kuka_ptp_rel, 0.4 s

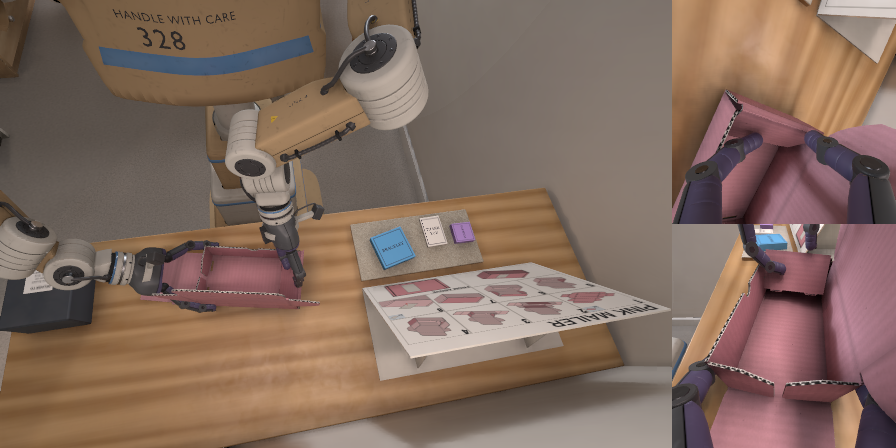R joints 55 37 -81 81 -36 17 130, 416 -80 40, 7 82 -57, 100 -9 0, 116, tips 0 -68 146, 0 65 147. L joints 96 -3 -119 96 -69 -26 32, 441 91 76, 49 7 -87, 81 34 48, 41, tips 0 29 146, 0 -29 147. Torso joints 564. Base. Camera 618 104 754, -37 13 -92, 16 98 7

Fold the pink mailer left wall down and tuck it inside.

R: PTP_REL {A1 3.49, A2 -3.51, A3 -2.47, A4 -7.72, A5 -3.24, A6 7.01, A7 -3.98}
R: GRIP(98.7)
R: SET_thumb({thumb_x 0.0, thumb_y 0.2, thumb_z 0.0})
R: SET_index({index_x 0.0, index_y 1.9, index_z -0.7})
L: PTP_REL {A1 0.58, A2 1.12, A3 0.42, A4 -0.36, A5 0.95, A6 2.38, A7 -3.97}
L: GRIP(40.9)
